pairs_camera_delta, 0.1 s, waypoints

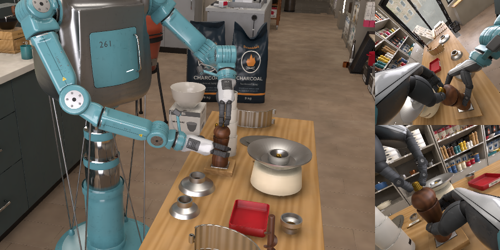R 111 77 1472, 67 16 72, 67 29 -69, 38, tips 16 20 124, 21 73 125, 5 74 125. L 117 -13 1437, -2 92 39, -9 -39 92, 10, tips 15 -35 124, 24 -60 125, 6 -59 125. Base. Camera 1490, 2 -92 -38

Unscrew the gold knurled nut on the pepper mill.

R: position x=+0 y=-1 z=+0 rotation rx=+0.2 ry=+0.2 rz=+0.0 grip=-14 thumb thumb_x=+1 thumb_y=+20 thumb_z=-4 index index_x=-1 index_y=-13 index_z=-3 middle middle_x=-1 middle_y=-8 middle_z=-2 | L: position x=+0 y=+0 z=-1 rotation rx=+0.5 ry=-13.4 rz=-5.6 grip=-10 thumb thumb_x=+2 thumb_y=-16 thumb_z=-6 index index_x=-2 index_y=+9 index_z=-3 middle middle_x=+0 middle_y=+9 middle_z=-4 | base forward=+0 left=+0 turn_left=+0.0
